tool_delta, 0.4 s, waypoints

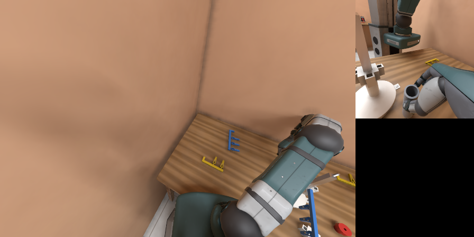R 576 617 277, 3 85 -53, -100 1 -5, 17, tips 15 23 124, 15 67 125, 7 44 65. Base. Head 8 46. Camera 719, 0 72 69, 100 0 0

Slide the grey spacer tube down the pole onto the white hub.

R535468459507509539486t501516496i502484496m500501499 B500500500
